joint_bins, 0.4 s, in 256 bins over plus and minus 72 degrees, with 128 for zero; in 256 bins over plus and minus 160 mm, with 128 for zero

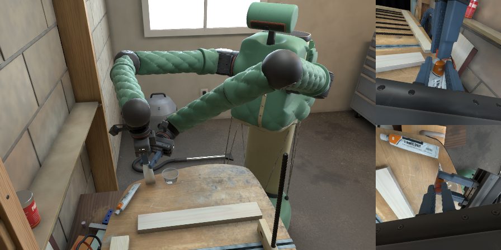R joints 101 26 -95 82 104 -101 -81, 852 -74 157, -17 -10 -98, -66 -73 18, 13. L joints 116 4 -129 106 35 -92 131, 843 -80 126, 95 26 -18, 27 -96 0, 27. Torso joints 595. Camera 1382 533 771, -67 -53 -52, -62 79 -1

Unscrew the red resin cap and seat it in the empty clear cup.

125 128 132 128 125 125 44 0 128 128 128 128 128 128 128 58 128
